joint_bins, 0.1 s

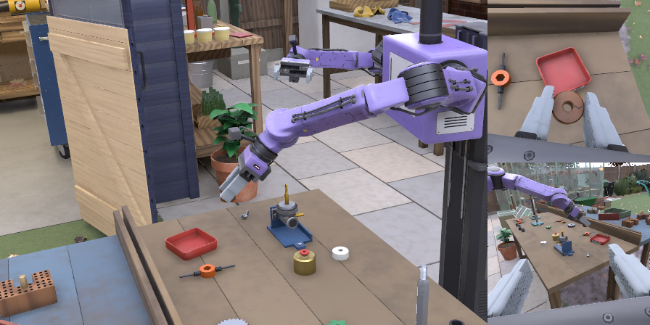R joints 131 116 52 128 -8 -65 117, 397 -253 1060, 33 94 -7, 94 -33 11, 94. L joints 118 48 47 92 63 40 42, 685 279 922, 68 -6 -73, -10 -100 0, 37. Torso joints 689. Camera 822 1690 1543, -12 -93 -36, -99 15 -6

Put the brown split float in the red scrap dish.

128 128 128 128 128 128 128 255 112 118 135 102 153 121 100 94 128
